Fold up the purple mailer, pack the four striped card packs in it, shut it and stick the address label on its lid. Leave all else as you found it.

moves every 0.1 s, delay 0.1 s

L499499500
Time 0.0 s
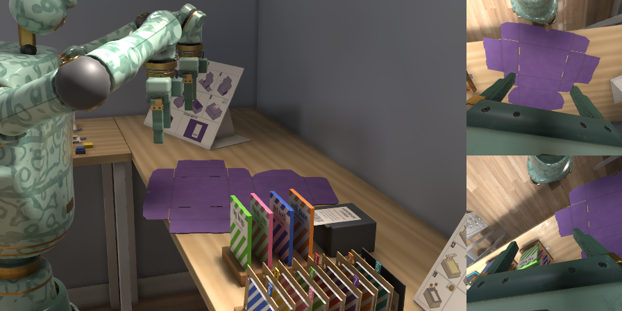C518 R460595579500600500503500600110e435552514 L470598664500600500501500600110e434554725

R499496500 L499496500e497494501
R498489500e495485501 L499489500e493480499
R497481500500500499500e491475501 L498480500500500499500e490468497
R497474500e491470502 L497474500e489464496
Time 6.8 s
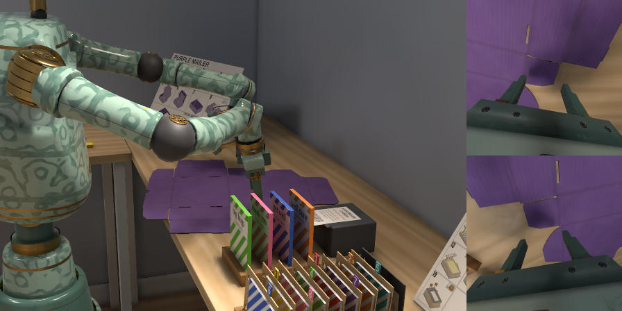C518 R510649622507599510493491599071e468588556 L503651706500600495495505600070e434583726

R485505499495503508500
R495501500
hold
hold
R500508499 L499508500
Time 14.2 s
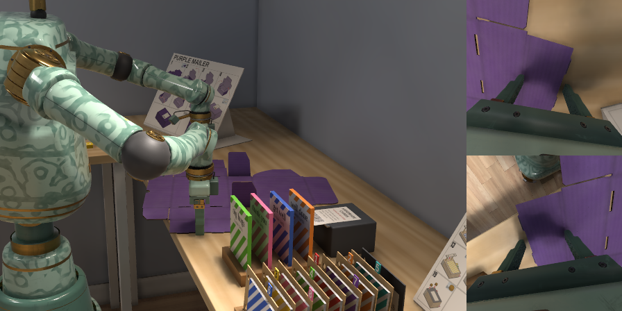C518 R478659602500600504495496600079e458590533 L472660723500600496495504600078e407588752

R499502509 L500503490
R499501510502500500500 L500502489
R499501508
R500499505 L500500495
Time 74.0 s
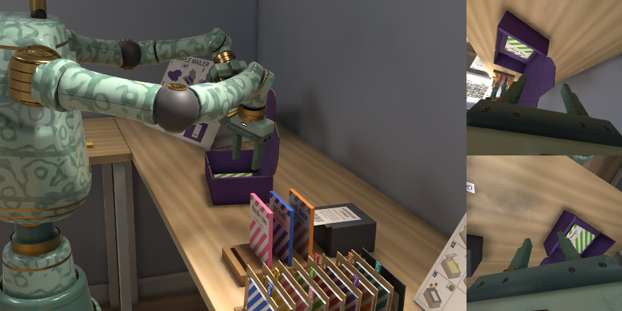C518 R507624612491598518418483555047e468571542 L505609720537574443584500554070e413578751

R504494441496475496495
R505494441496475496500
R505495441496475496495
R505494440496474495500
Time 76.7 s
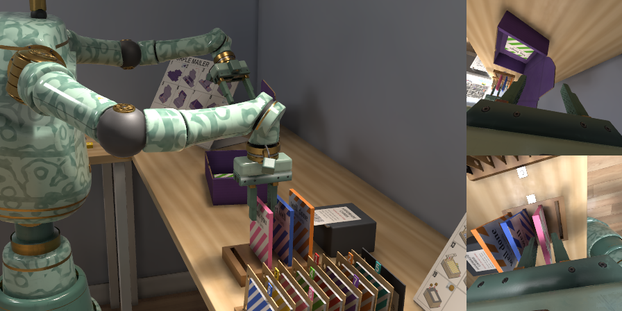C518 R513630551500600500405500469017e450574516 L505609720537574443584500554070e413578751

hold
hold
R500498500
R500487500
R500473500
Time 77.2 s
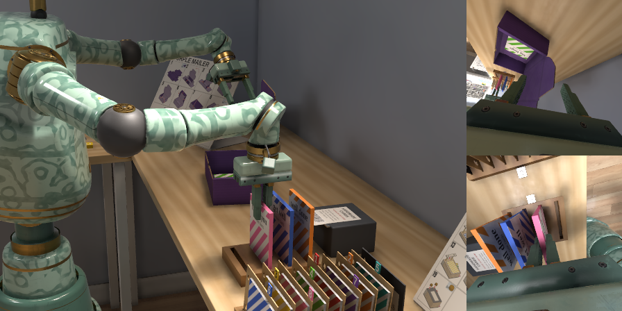C518 R513630551500600500405500469009e451573516 L505609720537574443584500554070e413578751

R499461500
R499453502500501500500
R498453510501504501500
R497460521502509503500
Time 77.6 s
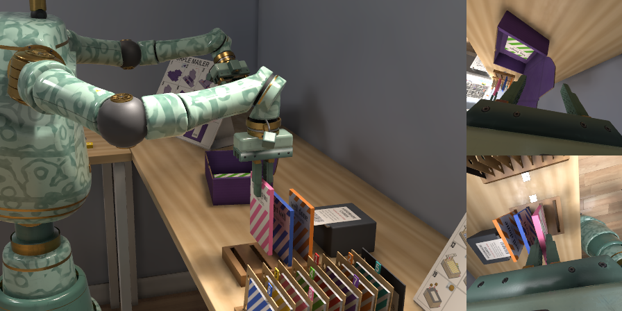C518 R513613552500600500404500470009e452566517 L505609720537574443584500554070e413578751

R496477539504517505500
R494494554505525506500
R493502560506528507500
R493503561506529508500
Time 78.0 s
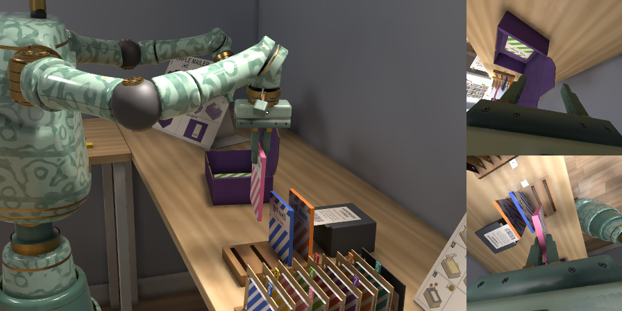C518 R511605570494600507400494499009e459562525 L505609720537574443584500554070e413578751

R493503562507529508500
R493503562507528507500
R493502562507528507500
R494502562506529508500
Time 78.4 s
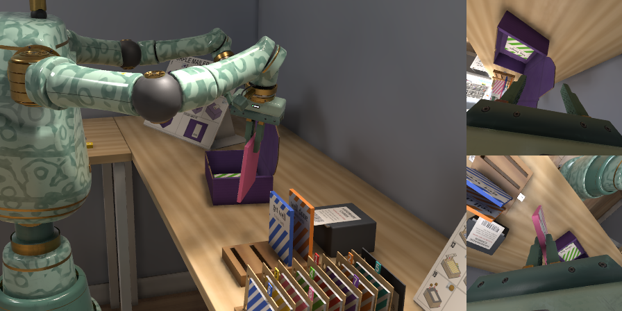C518 R508607597488597520410481539009e466562536 L505609720537574443584500554070e413578751

R495503562506529508500
R495503561507528507500
R495503560507528506500
R496502556506526506500
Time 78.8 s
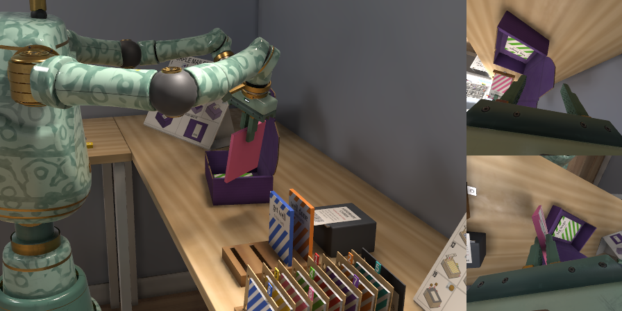C518 R506608624489594533437468571009e471563549 L505609720537574443584500554070e413578751

R497501545505521505500
R498501532504515503500
R498500517503508501500
hold
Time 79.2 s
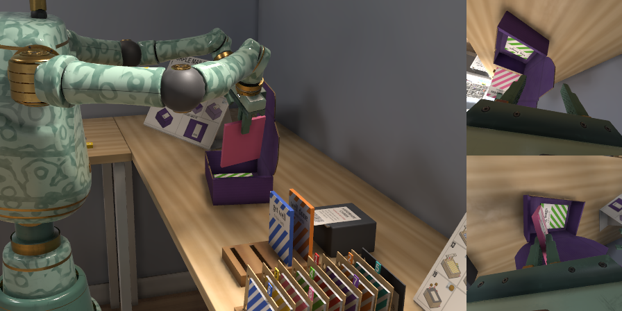C518 R505609641493591541461460583009e473563556 L505609720537574443584500554070e413578751

hold
R500500499501500500500
hold
R500500501
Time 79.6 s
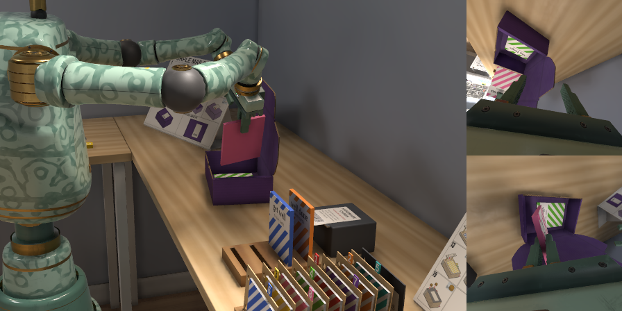C518 R505609642494591542462459583009e473563556 L505609720537574443584500554070e413578751

R499505509502503502500
R497512518505506504500
R495518527508508506500e502512512
R495521533509510507500e501517515
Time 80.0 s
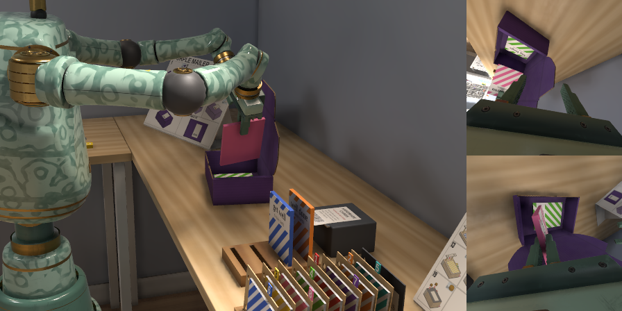C518 R504613647493588547469453583009e474567559 L505609720537574443584500554070e413578751

R495523535510511508500
R495522533510510507500
R496520526507507505500
R497518519505504503500
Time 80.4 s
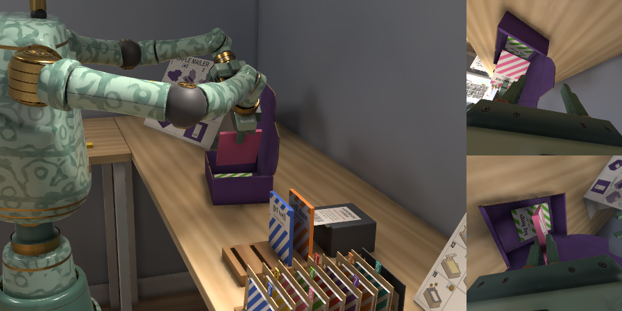C518 R502623662491580559486440579009e473576567 L505609720537574443584500554070e413578751

R498517514
R498518512502501500500
R498517510502500500500
R498516508502500500522
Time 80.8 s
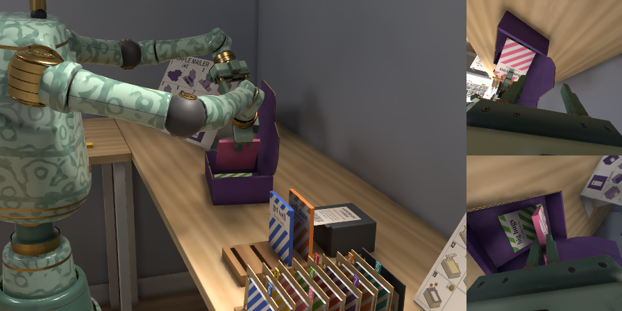C518 R501631668491578562490437577009e472582571 L505609720537574443584500554070e413578751

R499512504
R499508501500500500540
R500508498499500500540
R500511495496500499540
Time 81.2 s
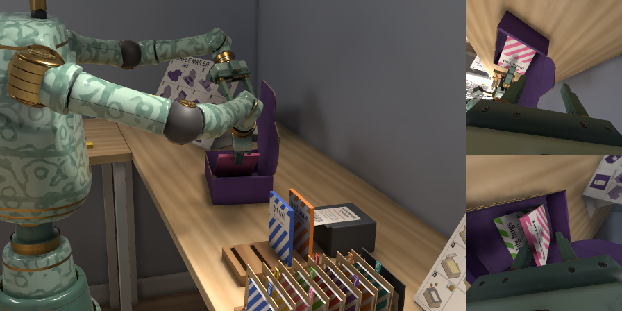C518 R501636669491577563489436576070e471585573 L505609720537574443584500554070e413578751

R500518494489500498539
R500525493482500498500
R500526489476500497500
R501518485475500496490
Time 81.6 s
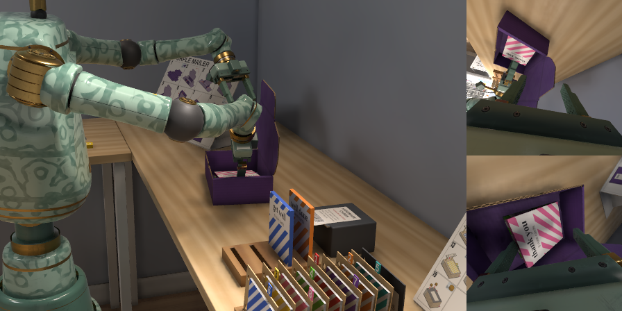C518 R501646666492588547488453587110e471582581 L505609720537574443584500554070e413578751

R502494485483500497500
R502471485493499498478e506474494
R502458481500492497500
R502456475503484496489
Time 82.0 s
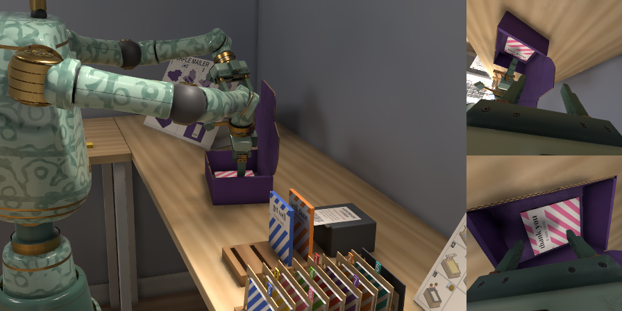C518 R502640660497596528485472595078e473573579 L505609720537574443584500554070e413577751

R505464464502478495500
R508474454500475495495
R509484447498474496500
R510491444497474496495
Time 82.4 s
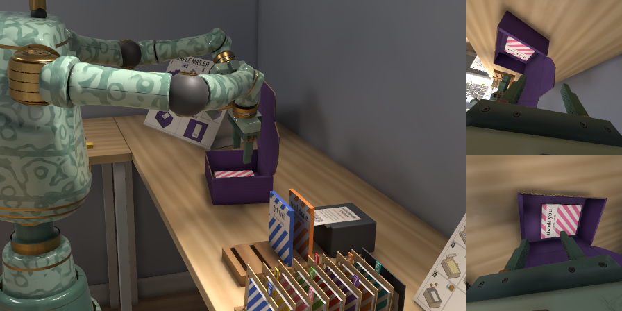C518 R505627643494596528453473584062e474568563 L505609720537574443584500554070e413578751

R510494444496474496500
R511494444496475496495
R511495443496475495500
R511495443496474495495
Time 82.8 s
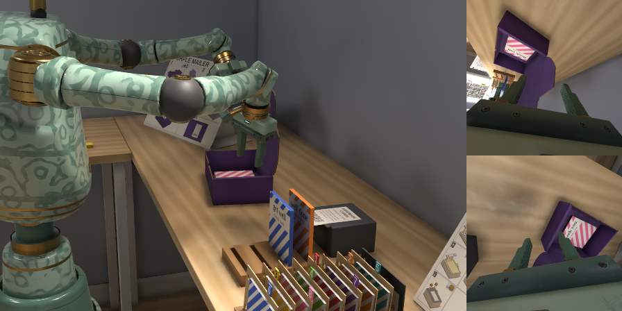C518 R510624619492598520424481562052e471568549 L505609720537574443584500554070e413577751

R511495443496474496500
R511495443496475496495
R511495443496475496500
R511494444496476495495
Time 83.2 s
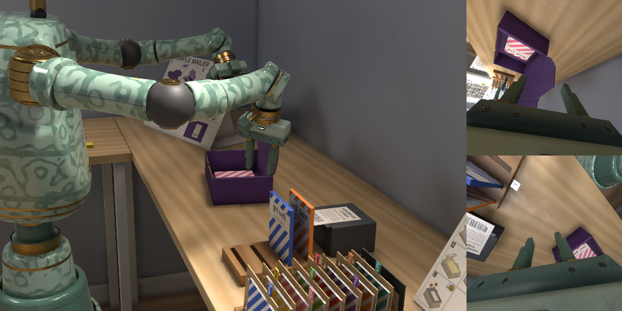C518 R515622594492599511405489529042e467567538 L505609720537574443584500554070e413577751

R512494444496476495500
R512494444496476496496
R511495446496476496500
R510495451497478496497
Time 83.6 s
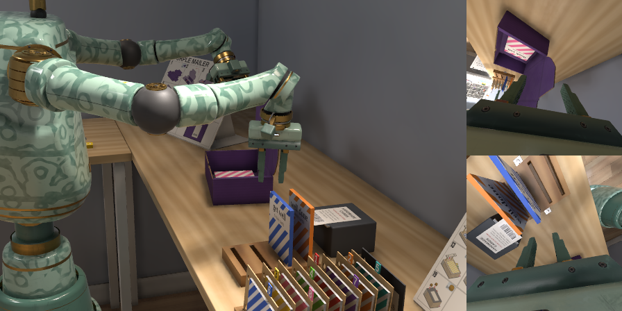C518 R520619570496600504400496493033e462568529 L505609720537574443584500554070e413577751

R509496460497483496500
R506497472498488497500e494497491
R503498486499493499500
hold
